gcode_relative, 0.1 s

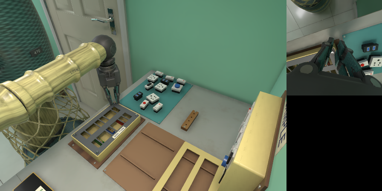R 574 -13 840, -1 1 -100, 76 65 0, 16. Camera 924 -485 1321, -31 70 -64, 93 37 -4

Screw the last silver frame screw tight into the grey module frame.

G91 G1 X-1.3 Y-3.6 Z-0.8 A0.0 B0.1 C10.7 S15.5
